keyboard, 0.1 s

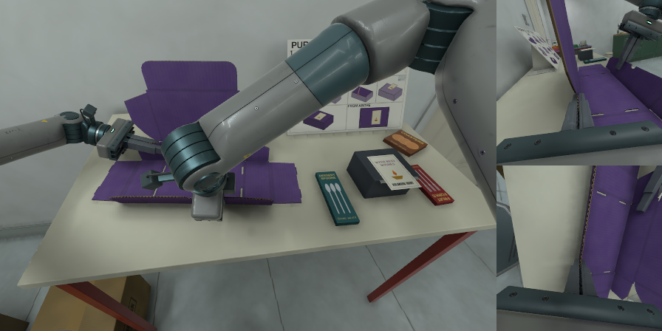R -68 432 319, 0 91 41, 2 -41 91, 3. L -236 432 500, 95 30 -2, -2 -1 -100, 3. Base. Head 10 45. Camera 477, 0 70 71, 100 0 0

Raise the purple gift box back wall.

R> x3 L> f1 x3
